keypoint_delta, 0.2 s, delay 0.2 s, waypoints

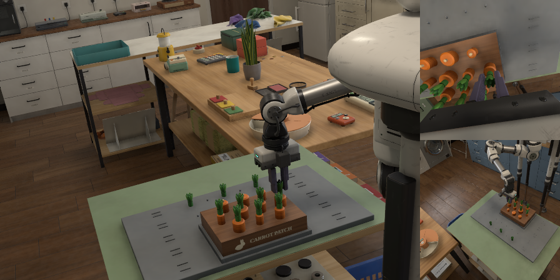R 108 653 1154, 0 100 0, 94 0 34, 20. Base. Camera 784, -5 39 92, 99 12 0

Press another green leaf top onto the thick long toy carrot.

R500507499506501505494500500 B500500500
